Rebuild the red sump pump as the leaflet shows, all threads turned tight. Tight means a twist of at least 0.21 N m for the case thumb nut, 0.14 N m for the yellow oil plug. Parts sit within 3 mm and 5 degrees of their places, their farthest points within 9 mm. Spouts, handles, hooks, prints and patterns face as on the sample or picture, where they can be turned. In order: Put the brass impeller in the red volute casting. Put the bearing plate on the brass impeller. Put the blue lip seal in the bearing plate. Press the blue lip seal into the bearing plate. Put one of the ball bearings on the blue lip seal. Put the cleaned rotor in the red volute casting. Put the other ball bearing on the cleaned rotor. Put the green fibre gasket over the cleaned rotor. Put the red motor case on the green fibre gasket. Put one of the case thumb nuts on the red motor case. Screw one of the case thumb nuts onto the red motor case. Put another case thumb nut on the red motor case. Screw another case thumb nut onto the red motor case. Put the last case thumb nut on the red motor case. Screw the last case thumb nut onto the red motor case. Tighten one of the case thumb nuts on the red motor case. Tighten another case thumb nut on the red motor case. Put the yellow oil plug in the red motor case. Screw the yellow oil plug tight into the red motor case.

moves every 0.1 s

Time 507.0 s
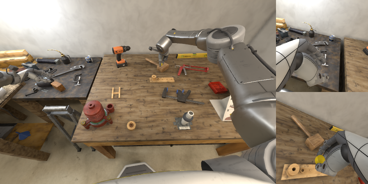C549 R553619433501600500546499589019t516533634i526568636m507568635r489547560e583539338 L355612378555576534553500415031t515473634i525426635m507426635r489456571e350558253

R471472472500489501500t500521493
R465484467500486501500t500521493
R462494465499485500500t500521493e499485497
R461499464499485500500t500521493 L502499499
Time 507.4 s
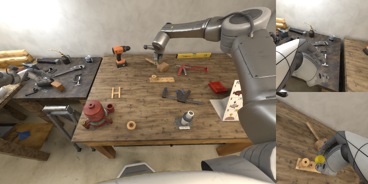C549 R538611421500600501528499596019t516533634i526568636m507568635r489547560e586527336 L355611378555576534553500415031t515473634i525426635m507426635r489456571e350558253

R461500464499485500500t500521493
R462499464499485500500t500521493
R462499464499485501500t500521493
R462500464499485501500t500521493
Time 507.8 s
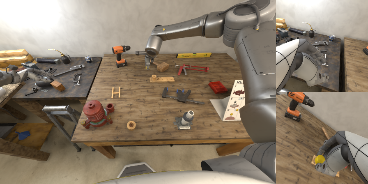C549 R520611406500600501505499600019t516533634i526568636m507568635r489547560e585523335 L355611378555576534553500415031t515473634i525426635m507426635r489456571e350558253

R462500465499485500500t500521493
R462499465499485500500t500521493
R461499465499485501500t500521493
R462499465500485501500t500521493
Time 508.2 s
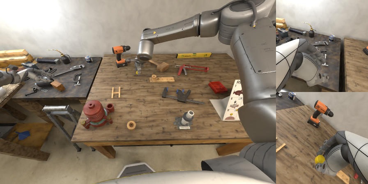C549 R502611391500600500482500598019t516533634i526568636m507568635r489547560e580521336 L355611378555576534553500415031t515473634i525426635m507426635r489456571e350558253

R462499465500485500500t500521493e479496503
R462499464499485500500t500521493
R462500464499486500500t500521493
R462499465500486501500t500521493
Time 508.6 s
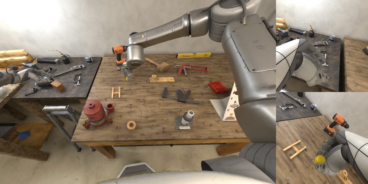C549 R485611376501600500461500592019t516533634i526568636m507568635r489547560e571519337 L355611378555576534553500415031t515473634i525426635m507426635r489456571e350558253

R463499465500485501500t500521493
R463499465500485500500t500521493
R462499464500485500500t500521493
R462499464499485501500t500521493i497487495
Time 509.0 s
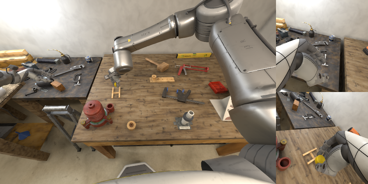C549 R467611361501600501441500581019t516533634i526568636m507568635r489547560e560519338 L356611378555576534553500415031t515473634i525426635m507426635r489456571e350558253

R462499465499485501500t500521493
R463499465500485501500t500521493
R463499465500485501500t500521493i498487496e466503497
R463499465500485500500t500521493e466504496
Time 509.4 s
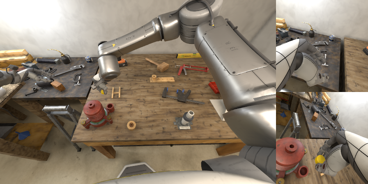C549 R450611346500600500424500565019t516533634i525568635m507568635r489547560e547520337 L356611378555576534553500415031t515473634i525426635m507426635r489456571e350558253

R464500467500486500500t500521493e468508496
R469503471500488501500t499521494
R477506477500491501500t499521493
R488510486500495501500t499521493
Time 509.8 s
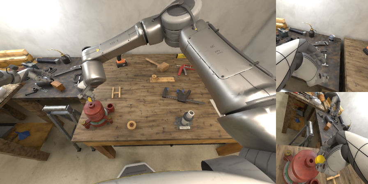C549 R436612334501600500413501550019t516533634i525568636m507568635r489547560e535523336 L356611378555576534553500415031t515473634i525426635m507426635r489456571e350558254

R496511494500498501500t499521493
R501507498t499521493
R502502499t499521493
Rt499521493
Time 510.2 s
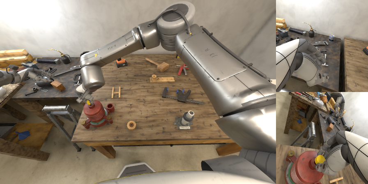C549 R434616333500600500412500548019t516533634i525568636m507568635r489547560e533526336 L356611378555576534553500415031t515473634i525426635m507426635r489456571e350557253

Rt499521493
Rt499521493
Rt499521493
Rt499521493
R502499500t499521493
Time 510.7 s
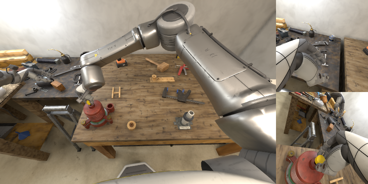C549 R434616333500600500412500548019t516533634i525568636m507568635r489547560e533526336 L356611378555576534553500415031t515473634i525426635m507426635r489456571e350558253

Rt499521493
Rt499521493
Rt498521493
Rt498521493
R502501498t498521493
R502504498501500501500t498521493
